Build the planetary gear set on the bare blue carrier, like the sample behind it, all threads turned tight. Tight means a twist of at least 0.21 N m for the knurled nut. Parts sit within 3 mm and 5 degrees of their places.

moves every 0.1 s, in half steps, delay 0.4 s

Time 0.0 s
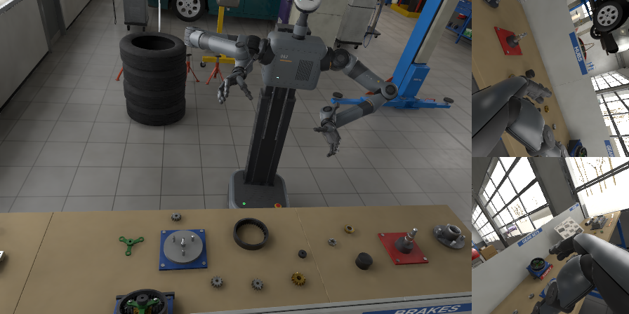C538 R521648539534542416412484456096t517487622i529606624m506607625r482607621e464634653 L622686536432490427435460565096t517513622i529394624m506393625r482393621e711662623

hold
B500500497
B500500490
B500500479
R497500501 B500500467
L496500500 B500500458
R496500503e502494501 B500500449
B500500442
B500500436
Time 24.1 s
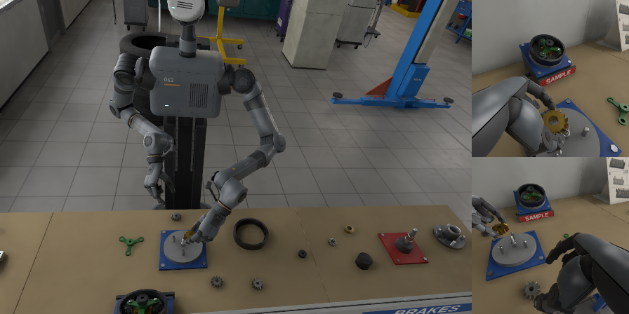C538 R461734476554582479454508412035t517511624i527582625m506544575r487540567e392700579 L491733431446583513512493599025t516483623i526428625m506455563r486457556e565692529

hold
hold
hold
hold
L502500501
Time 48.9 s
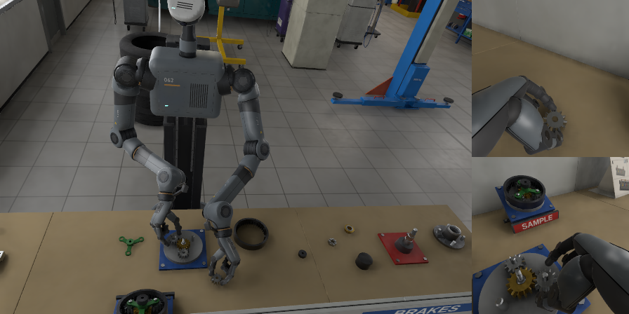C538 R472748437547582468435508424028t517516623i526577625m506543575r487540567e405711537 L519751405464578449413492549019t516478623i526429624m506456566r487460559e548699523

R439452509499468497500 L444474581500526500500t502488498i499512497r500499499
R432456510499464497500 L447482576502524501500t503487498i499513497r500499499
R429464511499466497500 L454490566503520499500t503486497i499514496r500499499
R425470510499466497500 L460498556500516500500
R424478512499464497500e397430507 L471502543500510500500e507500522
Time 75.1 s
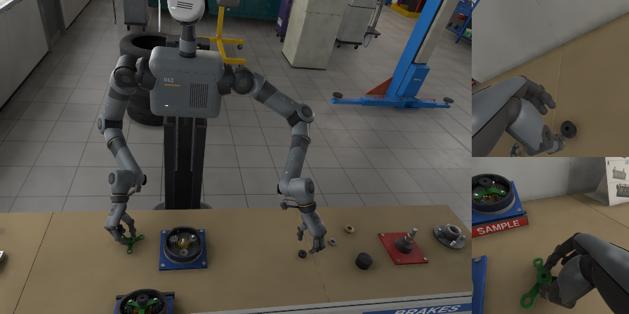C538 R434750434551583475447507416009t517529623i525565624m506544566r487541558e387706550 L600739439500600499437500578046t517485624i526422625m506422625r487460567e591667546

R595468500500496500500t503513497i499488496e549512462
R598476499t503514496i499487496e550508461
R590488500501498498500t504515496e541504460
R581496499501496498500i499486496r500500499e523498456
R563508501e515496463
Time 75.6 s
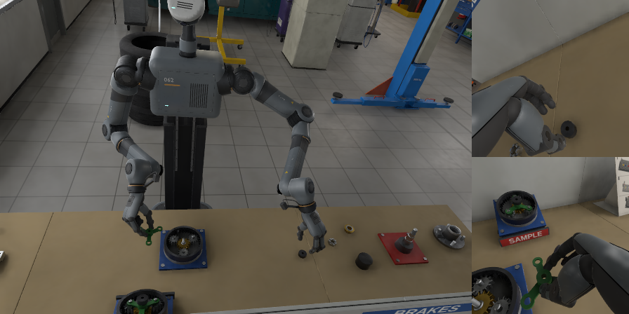C538 R453736434551583476449507415009t516529623i525564624m506545564r486543557e395709543 L600739439500600499437500578046t517485624i526422625m506422625r487460567e591666546

R549514501e509496469
R531518500e501496476
R515518501e493496483
R504512500e493498492
hold
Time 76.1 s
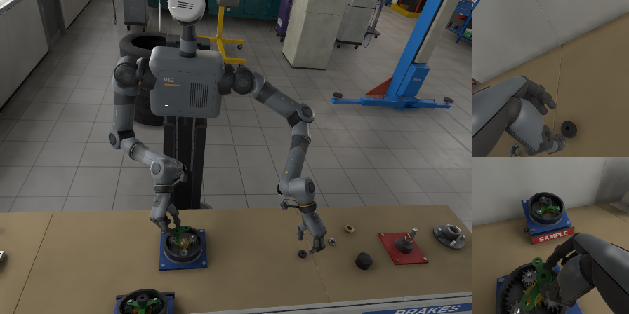C538 R476733434552583478451508413008t516530623i525564625m506545564r486543556e405710532 L600739439500600499437500578046t517485624i526422625m506422625r487460567e591666546

hold
R499498502
hold
hold
R500500500500502500500
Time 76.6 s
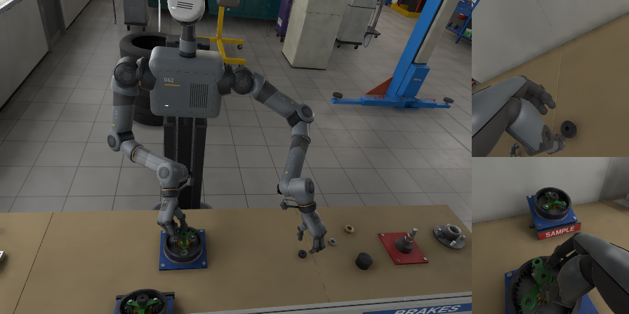C538 R481737434552583478451508413008t516530623i525564625m506545564r486543556e404709528 L600739439500600499437500578046t517485624i526422625m506422625r487460567e591667546

R498500499500506500500
R498502499500508500500
R500502500500510500500
R499504502500508500500
R499506502
R500508500
R500508500
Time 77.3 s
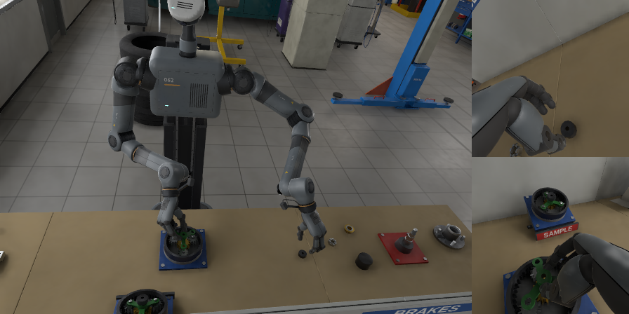C538 R480737434551583476448508415008t516530623i525564625m506545564r486543556e405709529 L600739439500600499437500578046t517485624i526422625m506422625r487460567e591667546

R500510500
R500512500
R500510500
R498508499
R500508500
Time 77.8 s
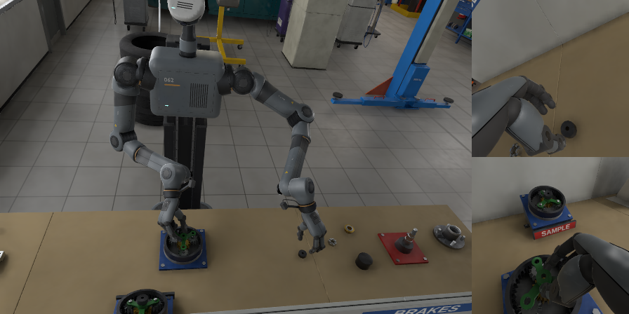C538 R481739434550583474445508417008t516530623i525564625m506545564r486543556e407710530 L600739439500600499437500578046t517485624i526422625m506422625r487460567e591667546

R499510502
R499510502t505514496i499485495
R500510500
R500510500
R500508500
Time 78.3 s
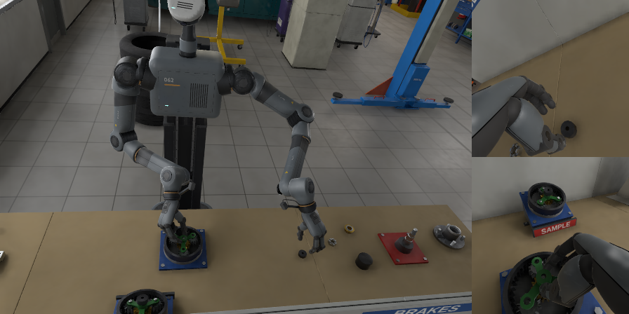C538 R481742434550583474445508417008t516530623i525564625m506545564r486543556e407710530 L600739439500600499437500578046t517485624i526422625m506422625r487460567e591667546

R498506499
hold
hold
R500502500
hold
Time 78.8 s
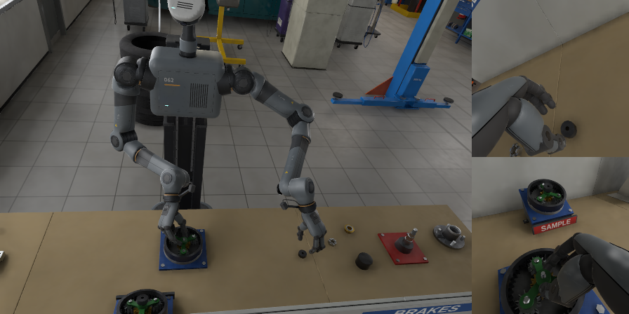C538 R481745434550583474445508417008t517530623i525564625m506545564r486543556e407710530 L600739439500600499437500578046t517485624i526422625m506422625r487460567e591667546

Rt501507499i499493498 L500508500
Rt499500500i500499500 L499524497
Rt500499500i500501500 L499538497502500501500
Rt500499500i500502500 L499542497
Rt500498500i500502500 L499540497
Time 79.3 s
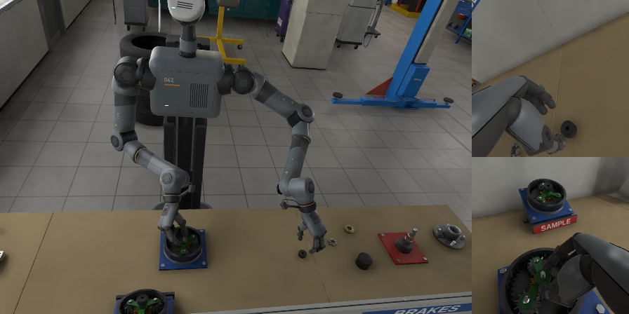C538 R481745434550583474445508417009t518529623i525564625m506545564r486543556e407710531 L600739439500600499437501578046t517485624i526422625m506422625r487460567e591667546

Rt500497500i500503500 L500534500
R500500500t500492500i500507500m500499504r500499504 L500526500
Rm500500506r500499505 L500518500
Rm500500506r500499505 L500510500
Rm500500506r500500504
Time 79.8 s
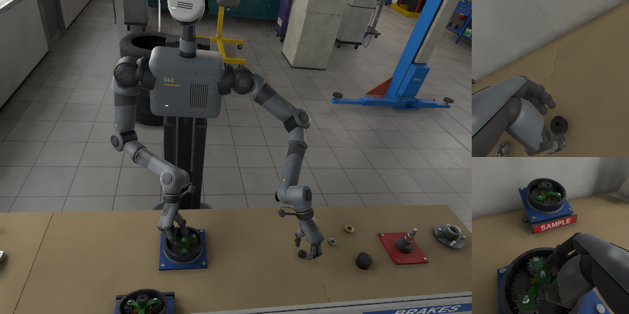C538 R480745434550583474445508417012t517527624i525566625m506545564r486543556e407710531 L600749438500600500437499578046t517485624i526422625m506422625r487460567e588672544

Rm500499505r500500505
Rm500499504r500500505
Rr500500504 L500500500
Rr500499504 L500502500t500494500i499506500m500506500
Rr500499504 L500504500t500489500i499511500m500511500
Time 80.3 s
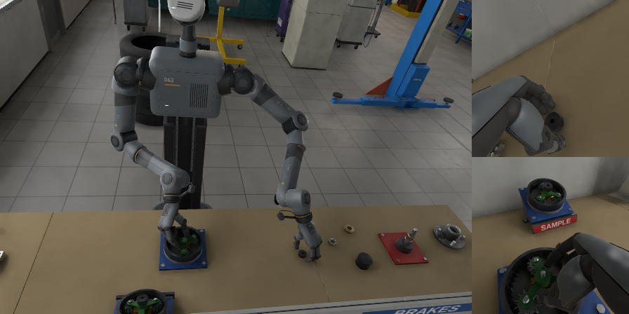C538 R481745434550583474445508417023t517520624i526573625m506544572r487541562e407710531 L600753438500600500437500578046t517485624i526422625m506422625r487460567e587674543

L500504500t500488500i499513500m500512500
Lt500498499i500502499m500502499
Rr500500501 Lt501489497i500506498m500505498r500500498
Lt502479493i499510497m500509496r500500497
Lt503472491i499515496m500513495r500500497
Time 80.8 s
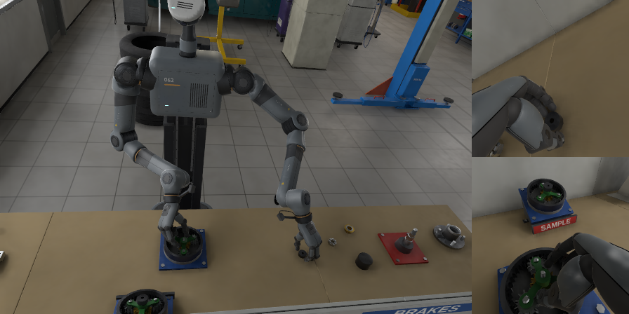C538 R481745434550583474445507417022t517519624i526573625m506544575r487540569e407710531 L600753438500600500437500578032t517478624i526429625m506430625r487460567e587674543

Rr500500499 Lt503475492r500500497
Rr500500498 Lt502482495i499511497m500509497r500500497
Lt502483495m500508497r500500497
Lr500500497
R500496500r500500499 L497492501r500500497
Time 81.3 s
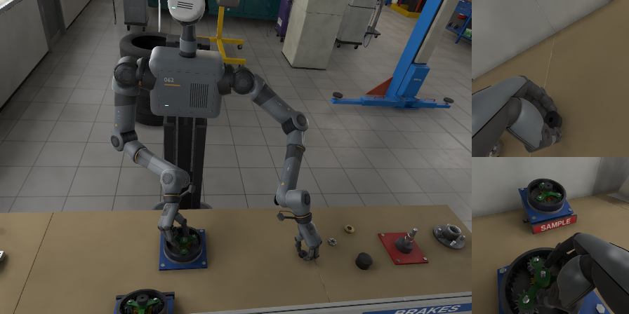C538 R481745434550583474445507417023t517519624i526573625m506544575r487540570e407710531 L600754438500600500437500578023t517472623i525433624m506433624r487460564e586675543

R500490500r500500498 L491480500
R496476500e493498496 L478470500r500499498
R489460503r500501500e488498496 L458464498
R469450507e478498504 L438462497t503480494i499512497m500509497
R445444510e462496516 L420462497t503477493i499513497m500510497r500499499
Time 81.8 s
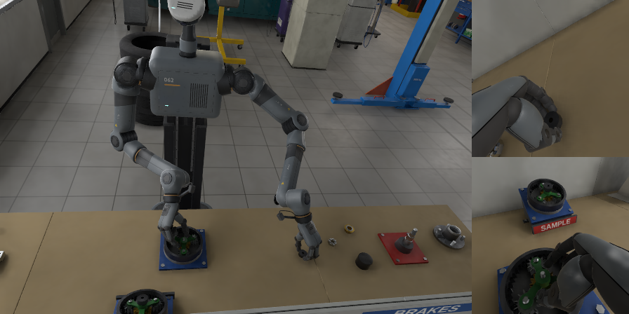C538 R480745434550583475445508417023t517519624i526573625m506544575r487540568e407710530 L599753438500600500437500578023t517473623i525433624m506434624r487460559e587674543

R424446512499500497500e448494527 L407466497500502500500t503475491i499514496m500512496
R409454516e436492537 L398470497500504500500r500499499
R400464518499500497500e430486543 L395474497t503476492r500499499
R399472517497498496500 L395478497502502501500t503477493m500511496
R398480515 L396482496502504501500e476520467
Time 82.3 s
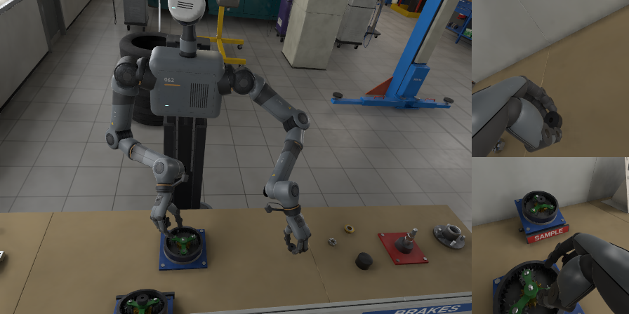C538 R472733435551582474445508417023t517519624i526573625m506544575r487541567e402709532 L584743437500600500437500578023t517473623i525433625m506434624r487458557e587673544

R397486516499500497500 L395484495t503478493i499513496m500510496e474522464
R399494517499500497500 L396486496500502500500t503479493i499512496e467526463
R400502515 L394488497500504500500i499511497e462528460
R410512512498500499500 L394488497t503480494m500509497e459526458
R427522510499500497500 L394490497500504500500
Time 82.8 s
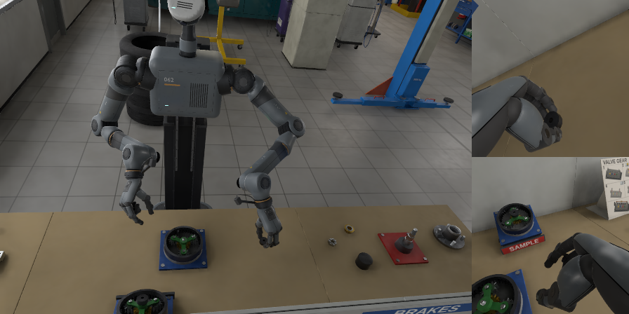C538 R445724440553580473446508416023t517519624i526573625m506544575r487541567e383704544 L556737436500600500439500580023t516473623i525433624m506434624r486457556e583678538

R453528505 L394492497
R477528501 L394494497502502501500
R494522499 L396494496502502501500e441516453
R500512500 L398496497500504500500e440512455
L400500498e437512461
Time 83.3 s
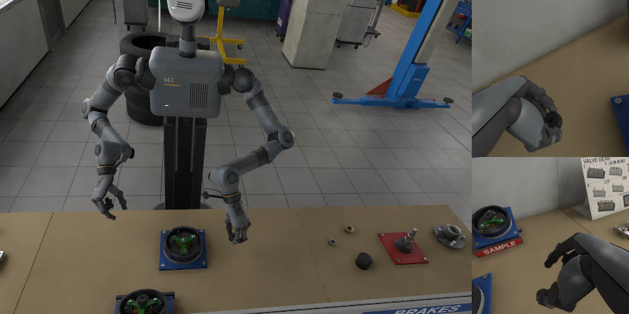C538 R421727443555579473447509416023t517519624i526573625m506544575r487541567e369695557 L527734435500600500442500581023t516473623i525433624m506434624r486457556e572685527

L409502498e437510465
L422502498499502502500e444506473
L437506499e454504480
L454510498
L471512499
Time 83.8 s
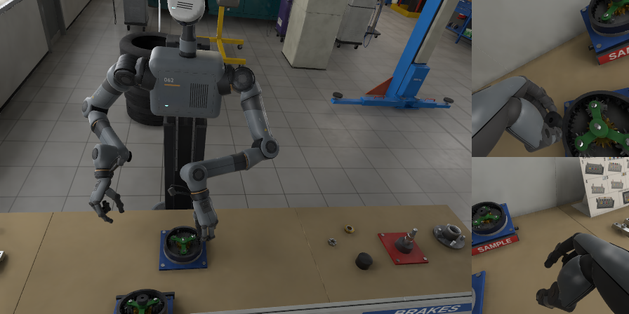C538 R420730443555579473447509416023t517519624i526573625m506544575r487541567e369694559 L499733434500600500444500583023t516473623i525433624m506434624r486457556e555690515

L485508499
L494504499
hold
hold
L502498501
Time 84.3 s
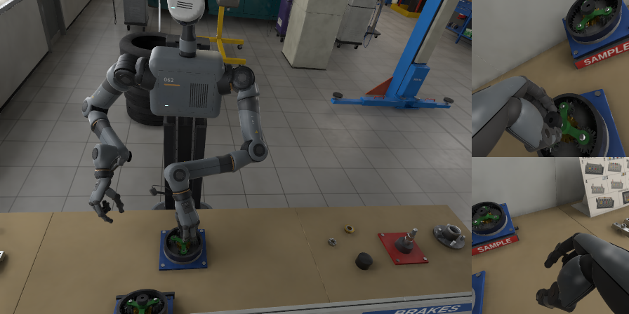C538 R420730443555579473447509416023t517519624i526573625m506544575r487541567e369694559 L485735433500600500444500583023t516473623i525433624m506434624r486457556e544691510

Li499512497m500510496
L504500500
L503504499
L503506499
L500506500
L500504500
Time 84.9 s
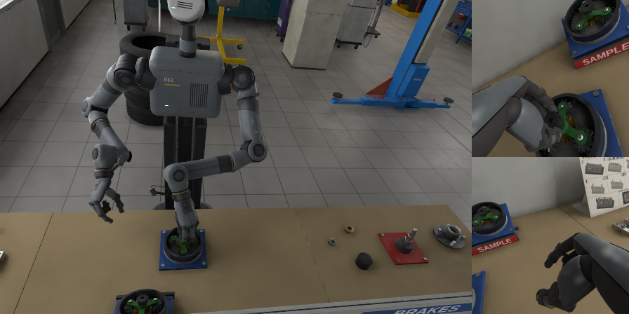C538 R420730443555579473447509416023t517519624i526573625m506544575r487541567e369694559 L485736433500600500444500583023t517473623i525433625m506434624r486457556e543692510

R500500500498500499500 L500506500
L500506500
L502504501
L502504501
hold
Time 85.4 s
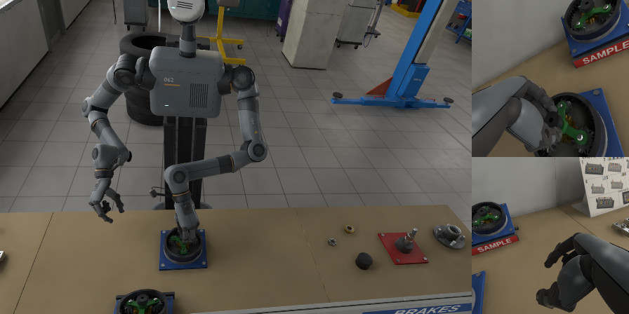C538 R420730443555579473447509416023t517519624i526573625m506544575r487541567e369694559 L485737433500600500444500583023t517473623i525433625m506434624r486457556e543692510

L500500500
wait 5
L502500501500506500500
L500500500500542500500
L500500500500580500500
L502500501500596500500
L500500500500600500500
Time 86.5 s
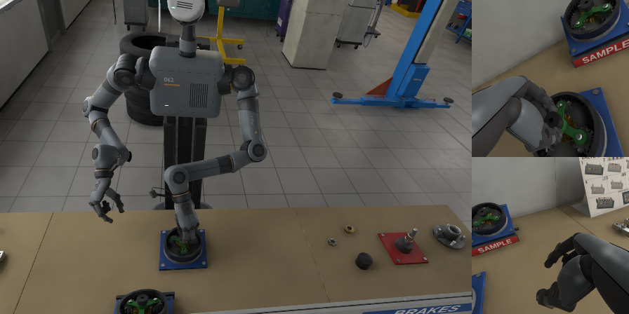C538 R420730443555579473447508416023t517519624i526573625m506544575r487541567e369694560 L485738433500600500444500583023t517473623i525433625m506434624r486457556e543692510

L500500500500600500500
L499502502500602500500
L499502502502602501500
L499500502502602501500
L500502500502598501500
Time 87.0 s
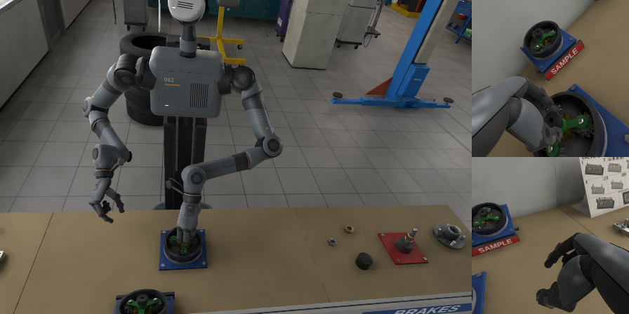C538 R420730443555579473447508416023t517519624i526573625m506544575r487541567e369694560 L485738433500600500509500600023t517473623i525433625m506435624r486457556e560685513

L500500500502598501500
L500500500500600500500
L499500502500596500500
L497498501501562503500
hold
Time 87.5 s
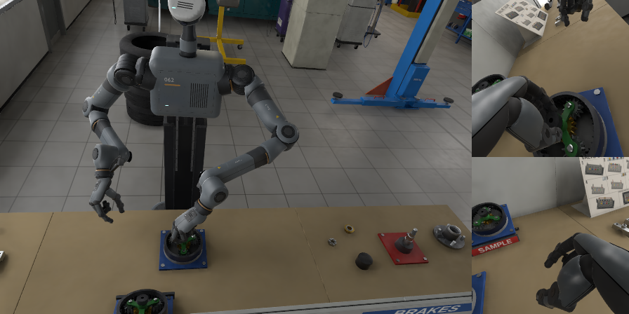C538 R420730443555579473447508416023t517519624i526573625m506544575r487541567e369694560 L486738433501600500586499551023t517473623i525433625m506435624r486457556e569664503

Lm500507497
hold
Lt501485496i499509498m500506498
Lt501495499i500503499m500502499
L497500501501500498500t500501500i500499500m500499500
